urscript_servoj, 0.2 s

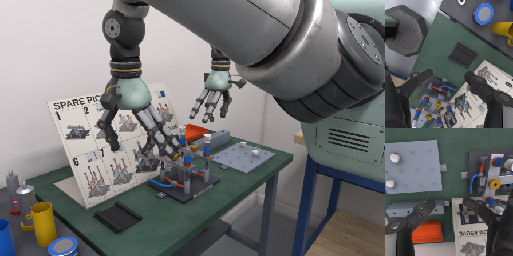R joints 121 30 -115 111 -70 21 77, 495 -133 187, 0 3 -100, -2 100 3, 43, tips 0 -31 145, 23 98 133, 0 30 146, -23 102 129. L joints 140 51 -129 128 -74 24 6, 423 271 223, 1 0 -100, 90 44 1, 50, tips 0 35 145, 23 -99 133, 0 -33 147, -23 -96 135. Torso joints 760. Base. Camera -47 613 463, 62 -71 -33, -75 -66 2
servoj([2.1035, 0.5255, -2.0148, 1.9324, -1.2261, 0.3734, 1.3516]) # right
rq_move(168) # right
set_thumb([0.000, -0.031, 0.145]) # right
set_index([0.023, 0.098, 0.133]) # right
set_middle([0.000, 0.030, 0.146]) # right
set_ring([-0.023, 0.102, 0.129]) # right
servoj([2.4457, 0.8961, -2.2473, 2.2387, -1.2972, 0.4160, 0.1047]) # left
rq_move(155) # left
set_thumb([0.000, 0.035, 0.145]) # left
set_index([0.023, -0.099, 0.133]) # left
set_middle([0.000, -0.033, 0.147]) # left
set_ring([-0.023, -0.096, 0.135]) # left
set_torso([0.760])
set_base([0.000, 0.000, 0.0000])

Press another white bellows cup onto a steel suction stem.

servoj([2.1228, 0.6451, -2.0735, 2.0436, -1.2202, 0.3176, 1.3243]) # right
rq_move(167) # right
set_thumb([0.000, -0.031, 0.144]) # right
set_index([0.023, 0.102, 0.129]) # right
servoj([2.4486, 0.8954, -2.2460, 2.2390, -1.2993, 0.4190, 0.1051]) # left
rq_move(153) # left
set_index([0.023, -0.104, 0.128]) # left
set_ring([-0.023, -0.100, 0.132]) # left
set_torso([0.759])
set_base([0.000, 0.000, -0.0003])
